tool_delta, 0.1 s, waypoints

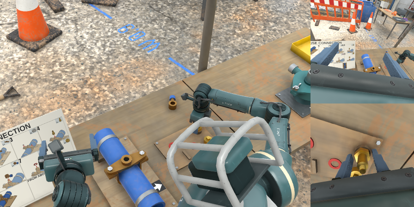R 208 1290 1127, 0 100 1, 46 -1 89, 47. L -211 792 634, -21 29 93, 98 1 22, 110. Base. Camera 1327, 1 71 70, 100 -2 0

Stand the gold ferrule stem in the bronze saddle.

R500500500 B500500500
